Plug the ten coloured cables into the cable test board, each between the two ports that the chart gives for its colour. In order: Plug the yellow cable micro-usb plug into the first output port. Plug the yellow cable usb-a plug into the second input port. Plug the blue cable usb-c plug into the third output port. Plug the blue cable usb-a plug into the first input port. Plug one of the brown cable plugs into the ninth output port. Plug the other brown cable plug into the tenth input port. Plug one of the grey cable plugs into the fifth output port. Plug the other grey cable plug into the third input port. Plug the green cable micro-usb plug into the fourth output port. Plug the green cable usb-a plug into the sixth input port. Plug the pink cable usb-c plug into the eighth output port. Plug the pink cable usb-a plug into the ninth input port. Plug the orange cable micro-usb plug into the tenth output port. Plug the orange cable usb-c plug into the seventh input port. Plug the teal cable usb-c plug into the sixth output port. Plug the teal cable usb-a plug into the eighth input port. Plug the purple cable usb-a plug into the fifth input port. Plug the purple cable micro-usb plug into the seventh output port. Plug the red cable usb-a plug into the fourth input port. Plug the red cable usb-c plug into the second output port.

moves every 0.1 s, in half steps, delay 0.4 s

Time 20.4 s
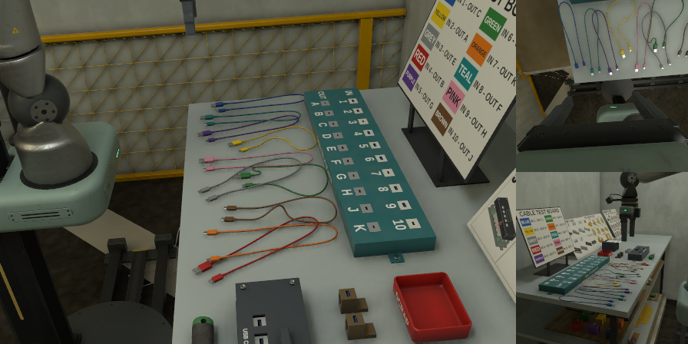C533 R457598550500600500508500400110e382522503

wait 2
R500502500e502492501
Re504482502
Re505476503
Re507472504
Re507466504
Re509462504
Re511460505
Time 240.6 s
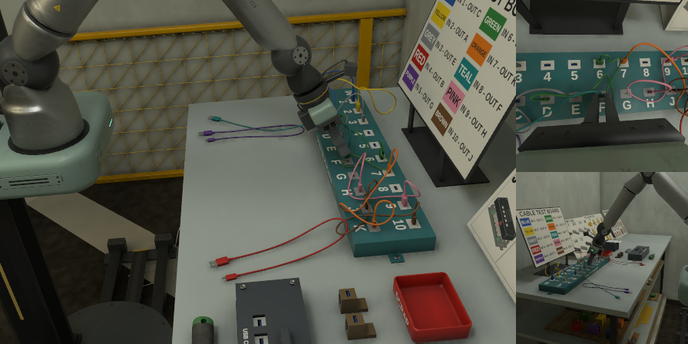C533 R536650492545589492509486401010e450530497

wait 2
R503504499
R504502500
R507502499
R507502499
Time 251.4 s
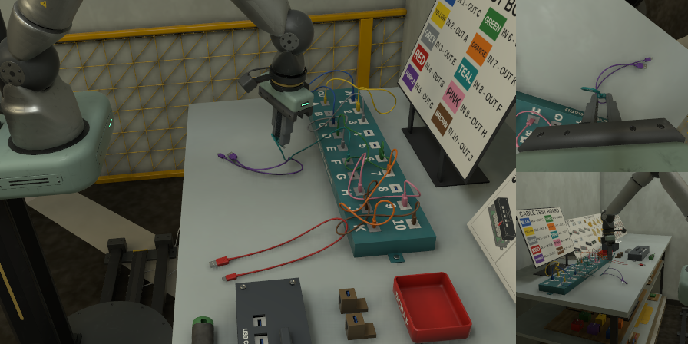C533 R507640485496600508458491590014e442523491

R543534457496518494500
R536544482497508496500
R529538494
R526526502
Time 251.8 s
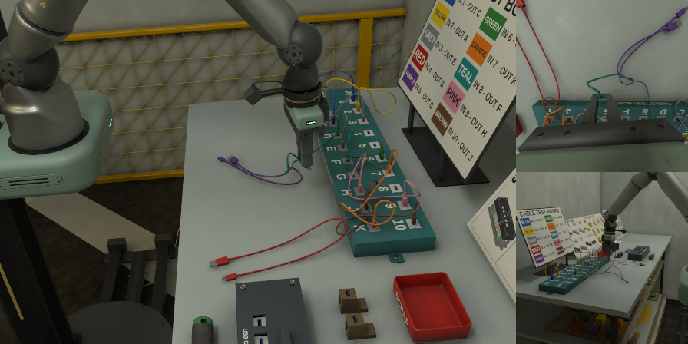C533 R517642468506600503486498599014e447528487

R519510503
R514500503
R514494503
R519492503
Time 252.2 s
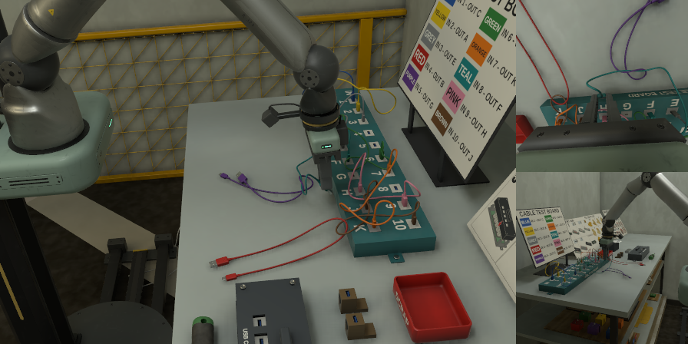C533 R526651464508600501492500600014e454536486

R519494503501500498505
R519496503
R515498501
R511498501
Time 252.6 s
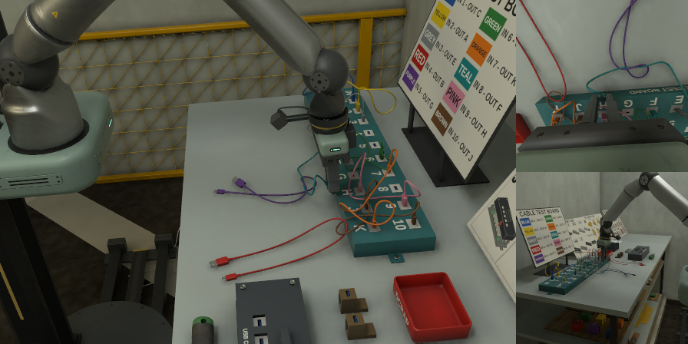C533 R528650464507600500492500600015e455537487

hold
hold
hold
hold
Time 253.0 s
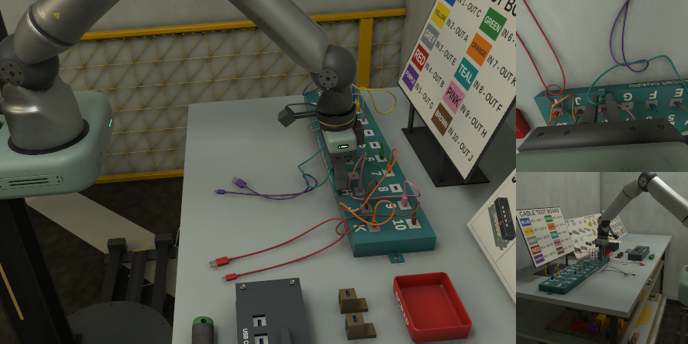C533 R531650464508600501492500600014e456539487

hold
hold
hold
R500496500499500497490
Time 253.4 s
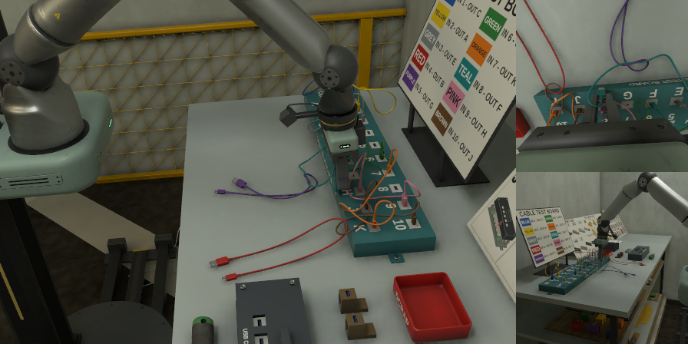C533 R531650465508600501492500600014e456539487

R497490501
R497474501
R498460499
R503440499
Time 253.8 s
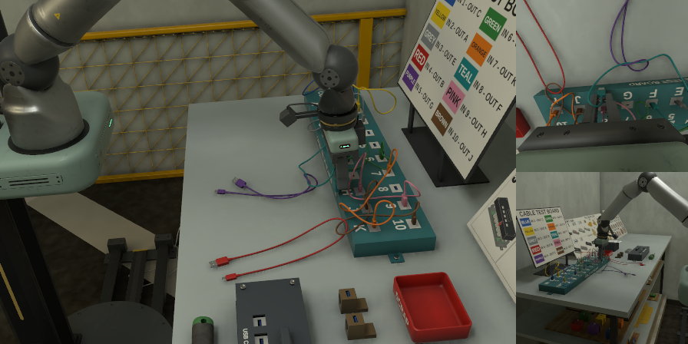C533 R531650465508600501492500600014e456538487

R511424501e478476500
R531434504497500496500
R556454503495500493500
R581480507494498490500
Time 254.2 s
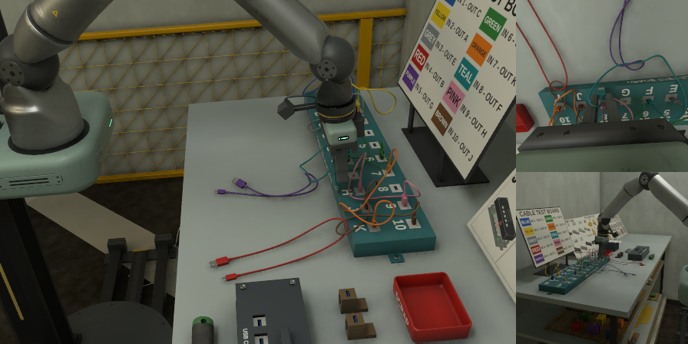C533 R531643465509600501492500600014e453534488

R597500507491500487500
R592516507491500487500
R576528508493500488500
R549546504495500491500
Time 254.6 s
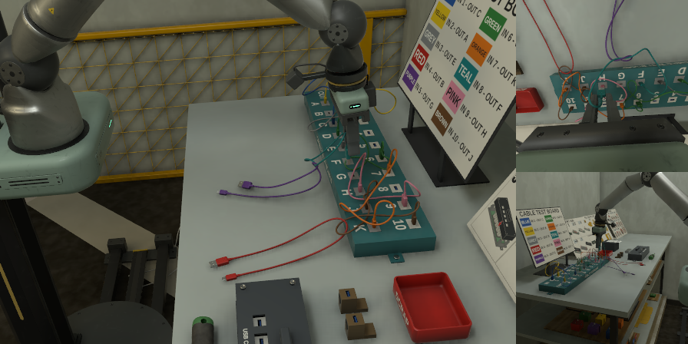C533 R540630465513599498492503600014e455536489

R524560501
R508558502499500497500
R502548501
R500532500
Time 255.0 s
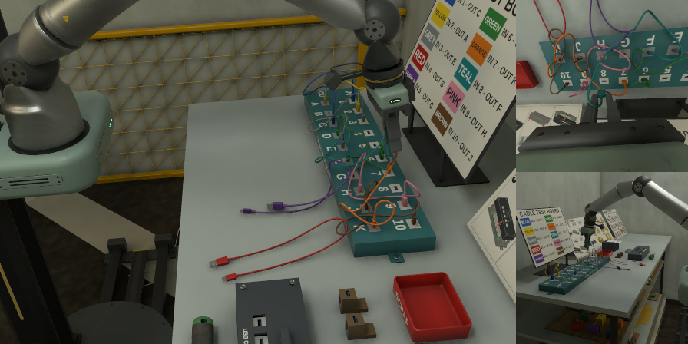C533 R559636467521597492493510599014e464548492

R500522500
R500512500
R499506502
R500504500
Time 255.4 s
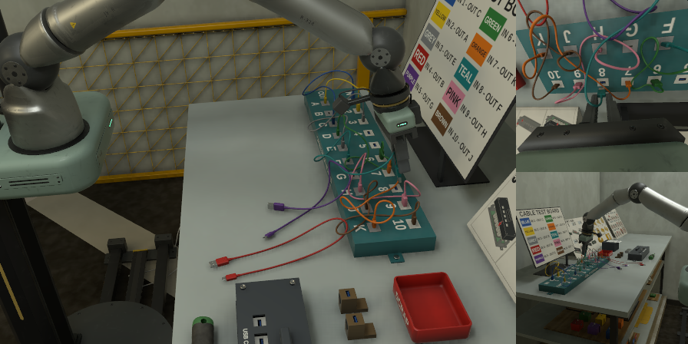C533 R560647467522597492493510599014e466553492

hold
hold
hold
hold
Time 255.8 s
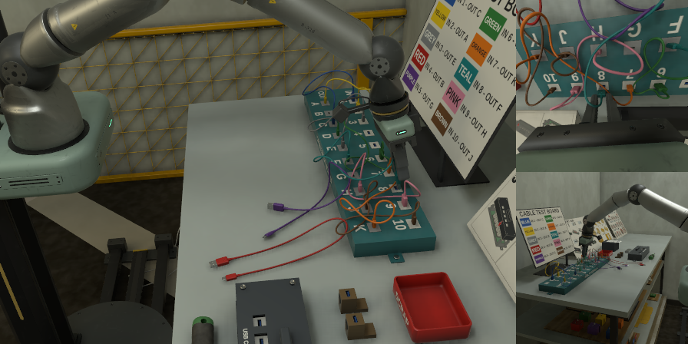C533 R560648467522597492493510599014e467554492

hold
hold
hold
hold
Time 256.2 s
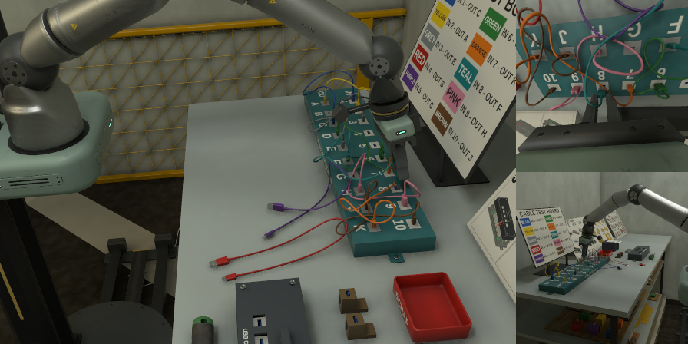C533 R560648467522597492493510599014e467554492

hold
hold
hold
hold
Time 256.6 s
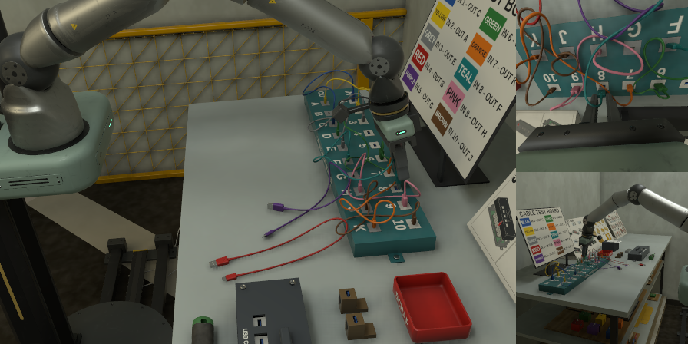C533 R560648467522597492493510599014e467554492

hold
hold
hold
hold
